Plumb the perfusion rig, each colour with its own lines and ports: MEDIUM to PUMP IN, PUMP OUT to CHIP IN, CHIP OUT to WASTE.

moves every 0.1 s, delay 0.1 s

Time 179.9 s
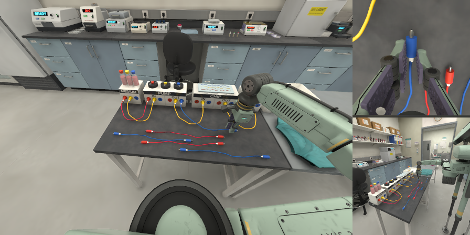C547 R566610341500600500493500400012e587549253 E505547

R489483517500479500500
R489490517500480499500
R489496517500480500500
R489499518500480500500
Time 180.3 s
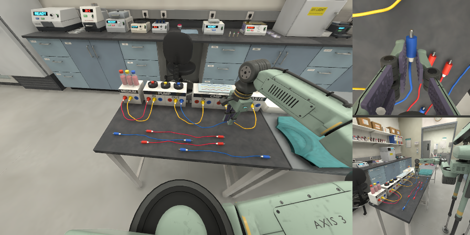C547 R562602347500600500523500403012e586547260 E505547

R489500518500480500500
R489500518500480500500e496501520
R489500518501480500500
R489500518501480500500
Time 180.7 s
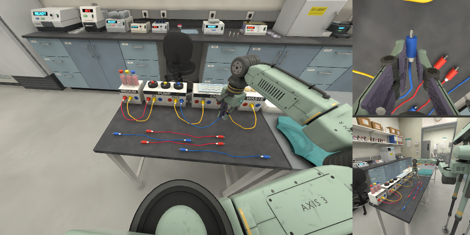C547 R557602355500600499550500413012e584549269 E505547

R489500517500480500500
R489500518500480500500
R489500518500479500500
R490500518501480500500e493501520
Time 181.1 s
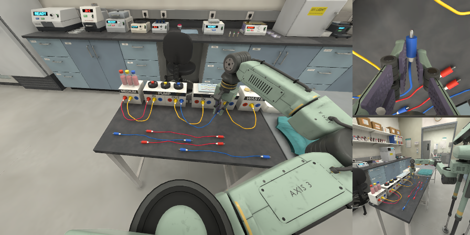C547 R553602362500600499573500431012e583551278 E505547

R490500518501480500500
R491500518501480500500
R492501518500480500500
R492503518500480499500
